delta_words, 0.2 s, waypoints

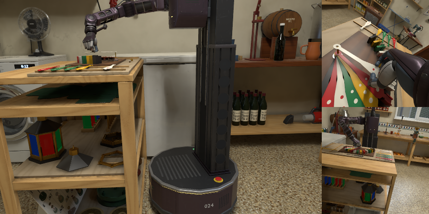R -358 47 1305, 19 98 -1, -8 0 -100, 13, tips 14 21 91, 15 55 92, 5 37 58, -8 34 51, -18 33 47. Base. Camera 944, -1 27 96, 100 2 0

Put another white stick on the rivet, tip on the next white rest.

R down 8 close 3t500501499i500497499m500500501r500500501l500500501 B500500500
